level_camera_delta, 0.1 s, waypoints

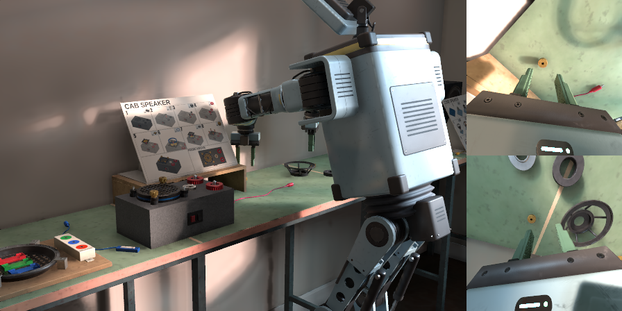R 333 478 2317, 0 100 -1, -25 -1 -97, 45. L 46 498 2118, 0 100 -1, 99 0 -15, 45. Base. Camera 576, 0 22 98, 100 0 0

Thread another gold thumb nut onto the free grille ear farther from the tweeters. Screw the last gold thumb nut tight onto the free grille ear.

R516524531501514500500 L497507506501496500500 B500500500
